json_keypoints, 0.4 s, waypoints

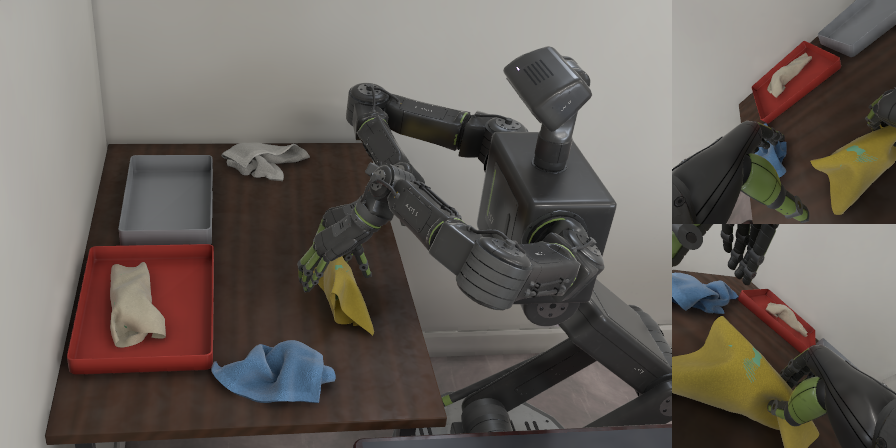R 430 -40 867, 23 4 -97, 97 11 23, 20, tips 17 24 126, 21 60 127, 4 56 126, -12 52 123, -28 51 109. L 443 125 952, -10 -1 -100, -100 0 10, 96, tips 15 10 124, 21 -103 125, 4 -104 125, -13 -105 122, -27 -100 105. Base. Camera 640 1392 1935, -12 -82 -56, -99 11 6
{"right": {"points": [402.1, -44.3, 984.0, 410.6, -41.7, 862.7, 448.8, -37.5, 871.9], "thumb": [17.3, 23.6, 125.9], "index": [20.6, 59.7, 126.5], "middle": [3.8, 56.4, 126.3], "ring": [-12.5, 52.0, 122.8], "little": [-28.0, 51.4, 109.3]}, "left": {"points": [454.9, 125.5, 1070.9, 385.4, 124.6, 957.2, 500.9, 125.1, 945.8], "thumb": [14.6, 10.2, 123.6], "index": [21.4, -102.7, 125.2], "middle": [4.1, -103.9, 125.4], "ring": [-12.9, -104.5, 121.7], "little": [-27.0, -99.6, 104.7]}, "base": [0.0, 0.0, 0.000]}

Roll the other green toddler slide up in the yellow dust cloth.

{"right": {"points": [428.6, -44.0, 985.3, 420.8, -41.0, 864.9, 445.9, -38.3, 866.0], "thumb": [15.9, 40.7, 122.1], "index": [20.2, 52.1, 123.8], "middle": [4.3, 52.1, 124.2], "ring": [-12.3, 48.7, 121.3], "little": [-28.0, 51.3, 109.3]}, "left": {"points": [454.9, 125.8, 1070.9, 386.1, 124.8, 957.1, 500.1, 125.3, 945.8], "thumb": [14.8, 9.3, 124.2], "index": [21.4, -103.5, 125.3], "middle": [4.1, -103.7, 125.3], "ring": [-12.8, -103.4, 121.6], "little": [-27.6, -102.3, 103.5]}, "base": [0.9, 0.0, 0.000]}
